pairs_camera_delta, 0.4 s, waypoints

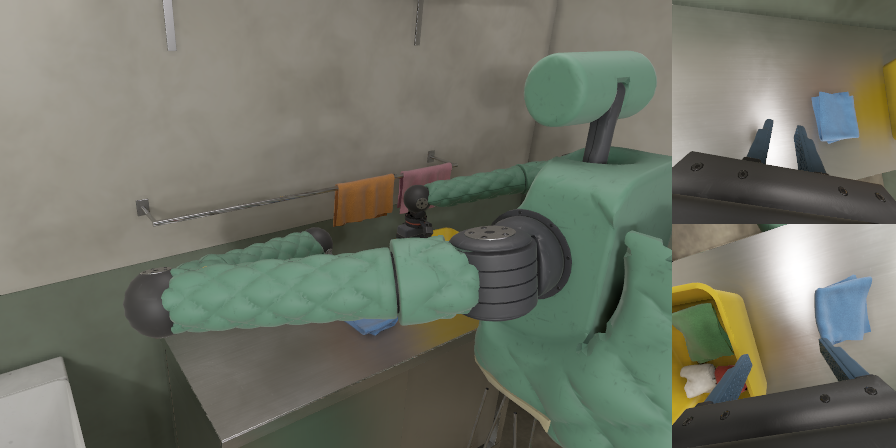R 249 112 1651, -3 92 40, -84 19 -50, 94. L -68 174 1442, -8 58 81, 96 -18 22, 30. Base. Camera 948, 3 -92 -40

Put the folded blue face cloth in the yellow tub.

R: position x=-112 y=+71 z=-32 rotation rx=+0.0 ry=+0.0 rz=+0.1 | L: position x=-1 y=+1 z=+0
